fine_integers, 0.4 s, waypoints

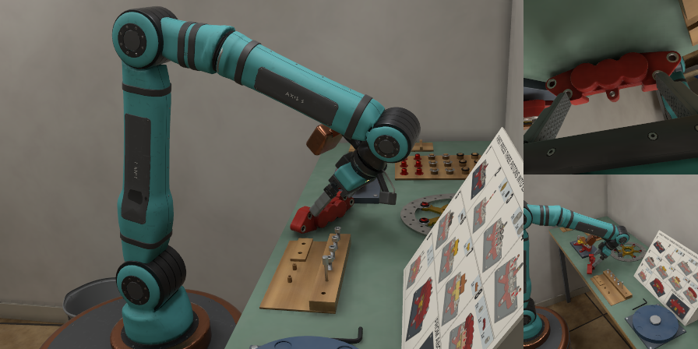R 529 -72 57, -53 41 -74, -61 -79 -1, 110. Camera 550 -1178 505, -15 94 -32, 99 12 -9
52938,-7167,5718,-25807,8728,10022,11000

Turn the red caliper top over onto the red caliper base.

52964,-7239,2352,-25427,8652,10791,11000
